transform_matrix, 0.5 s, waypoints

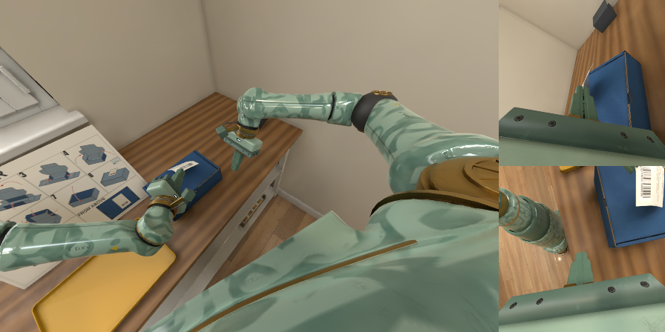R 434 -161 956, -14 40 -91, 94 34 1, 0. L 492 8 962, 85 -46 -27, -36 -13 -92, 0. Base. Camera 117 -36 1407, 52 -30 -80, -49 -87 0
right matrix: -0.314 0.939 -0.142 0.434 0.849 0.344 0.400 -0.161 0.424 0.005 -0.905 0.956; gripper: 0.000
left matrix: -0.391 -0.363 0.846 0.492 -0.877 -0.131 -0.462 0.008 0.278 -0.923 -0.267 0.962; gripper: 0.000
base: 0.000 0.000 0.000

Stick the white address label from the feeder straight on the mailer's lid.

right matrix: -0.308 0.941 -0.139 0.433 0.852 0.338 0.399 -0.162 0.423 0.004 -0.906 0.957
left matrix: -0.390 -0.362 0.847 0.492 -0.878 -0.131 -0.461 0.008 0.278 -0.923 -0.267 0.962
